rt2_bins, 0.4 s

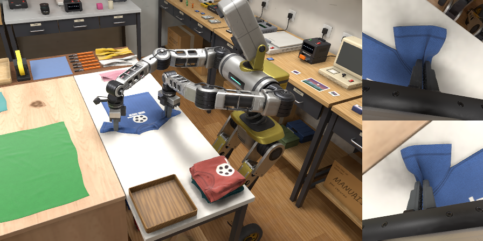R 609 -190 874, 5 -1 -100, -35 -94 -1, 4. L 341 -195 874, 1 -2 -100, -30 96 -2, 5. Base. Camera 905 961 1767, -39 -71 -58, -89 45 5

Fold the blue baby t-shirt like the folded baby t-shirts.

0 127 130 151 128 117 128 240 128 131 150 122 129 128 240 128 128 128
